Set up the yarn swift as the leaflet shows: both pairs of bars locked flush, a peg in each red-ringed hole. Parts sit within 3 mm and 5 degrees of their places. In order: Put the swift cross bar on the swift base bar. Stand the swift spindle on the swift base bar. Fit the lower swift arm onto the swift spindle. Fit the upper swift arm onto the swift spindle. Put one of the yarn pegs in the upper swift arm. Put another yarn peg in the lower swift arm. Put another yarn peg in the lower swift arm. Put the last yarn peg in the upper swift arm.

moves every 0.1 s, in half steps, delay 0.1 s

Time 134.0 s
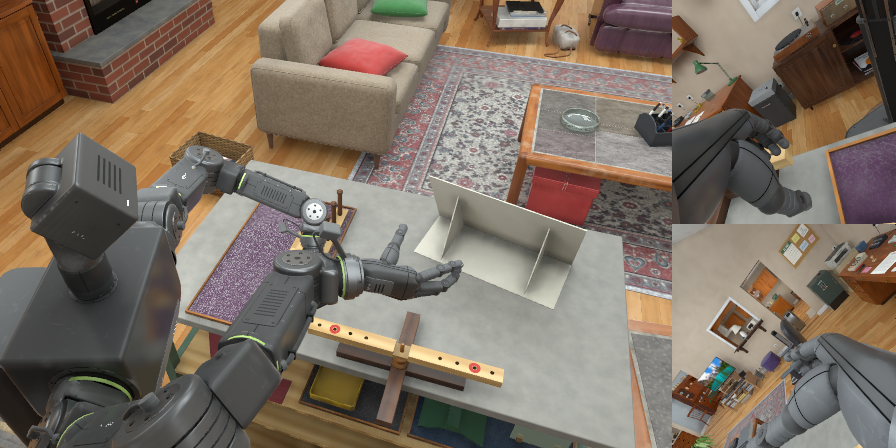C543 R533645386567501574573515434080t513490603i518589604m503590605r489590602l476588586e462623300 L478761465491599488498512599051t513493605i517429606m504429605r490429602l477427592e415694505

L496426498
L496440498
L496464498
hold
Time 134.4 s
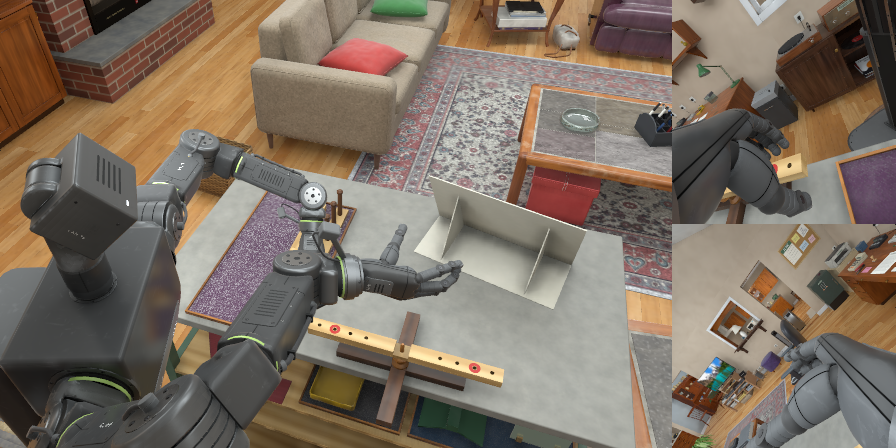C543 R533645385567501574573515434080t513490603i518589604m503590605r489590602l476588586e462624300 L478750465491599488498512599051t513493605i517429606m504429605r490429602l477427592e415687506

hold
hold
hold
L498500498
L504500498498496498500
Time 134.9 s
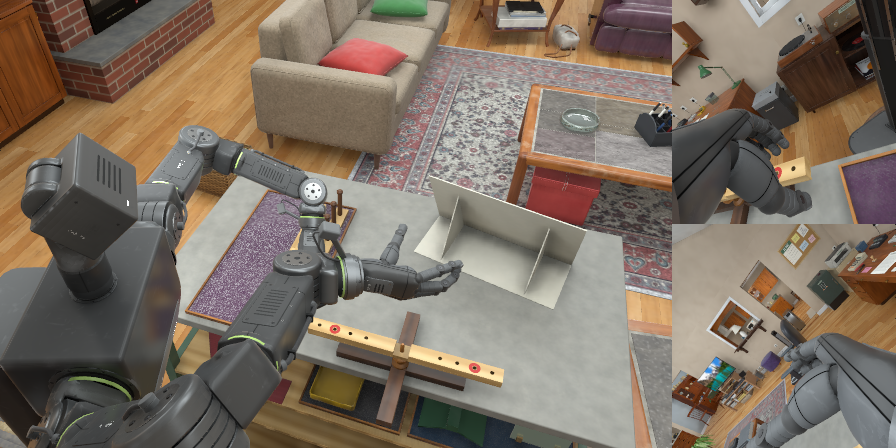C543 R533645385567501574573515434080t513490603i518589604m503590605r489590602l476588586e462623300 L478748465491599488498512599051t513493605i517429606m504429605r490429602l477427592e415686506

L518498504497490494500e500528496
L535498512495480489500e497540494
L549498526494470485500e489556491
L555498544490458483500e481570486
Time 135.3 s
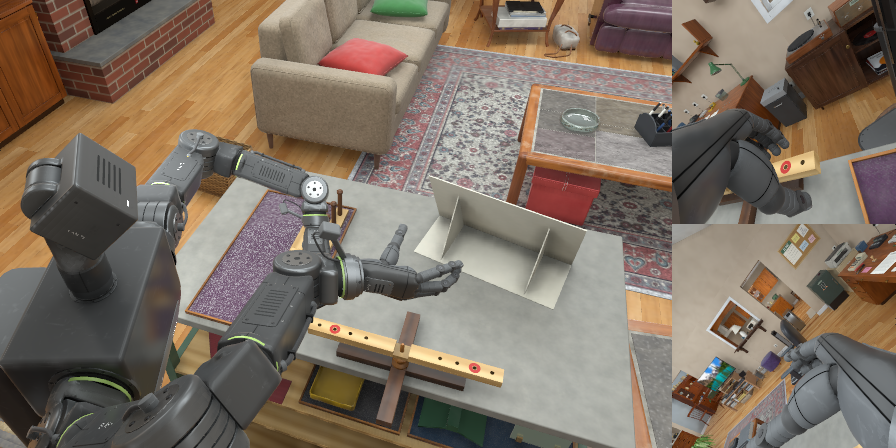C543 R533645385567501574573515434080t513490603i518589604m503590605r489590602l476588586e462624300 L483748467496599485491514599051t513493605i517429606m504429605r490429602l477427592e414688506

L553498568488446483500e470578483
L541500597486434482500e456580477
L520504629486426484500e445576474
L491510656487418488500e435564473
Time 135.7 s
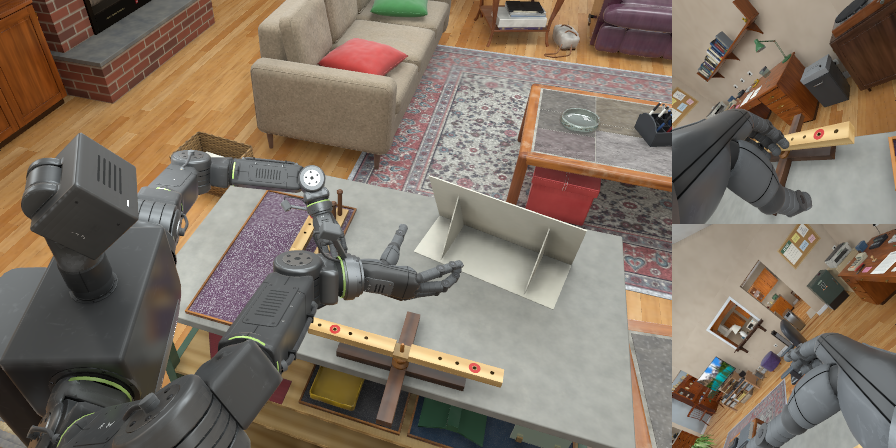C543 R533645385567501574573515434080t513490603i518589604m503590605r489590602l476588586e462623300 L493747479512597479462524589051t513493605i517429606m504429605r490429602l477427592e409699503

L456516674489416493500
L425518681491416495500
R496500496 L404518674494420497500
L394514653496430500500
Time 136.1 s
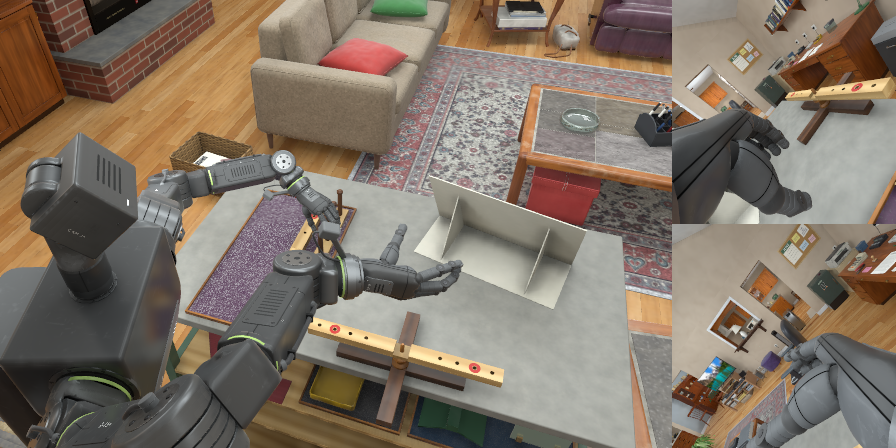C543 R532645386567501574574515434080t513490603i518589604m503590605r489590602l476588586e462623300 L484750513528594482423533554051t513493605i517429606m504429605r490429602l477427592e392711496

L400510622500444502500
L420506584500460502500
L452502547502476502500e484492498
L478502518
